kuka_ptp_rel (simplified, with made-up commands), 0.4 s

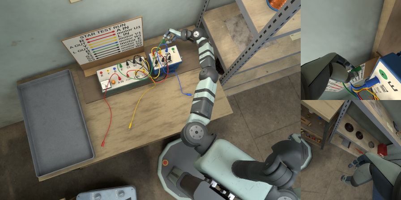R joints 118 65 54 127 58 5 -62, 383 -257 971, -28 -17 -94, 81 49 -33, 17, tips 13 18 104, 13 60 105, 5 36 63, -8 34 56. L joints 86 14 -40 33 46 -56 -4, 464 627 1017, -76 34 -56, -37 -93 -6, 1, tips 13 -30 104, 13 -50 105, 6 -37 53, -9 -36 47. Torso joints 812. Base. Camera -114 304 2268, 19 14 -97, 59 -81 0

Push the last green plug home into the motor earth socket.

R: GRIP(17.5)
L: PTP_REL {A1 13.91, A2 -5.19, A3 10.88, A4 19.05, A5 4.28, A6 15.83, A7 -3.93}
L: GRIP(0.2)
